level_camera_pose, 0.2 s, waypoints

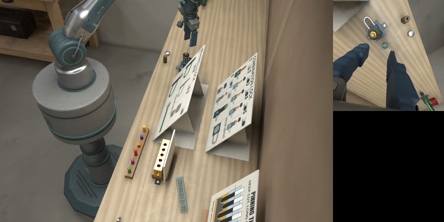R 102 1032 1356, -4 99 10, -43 -11 90, 47. Base. Camera 1200, -1 77 64, 100 1 0
R525758589496599510457489590047 B500500500

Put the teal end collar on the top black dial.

R525765590491599507420489559047 B500499500
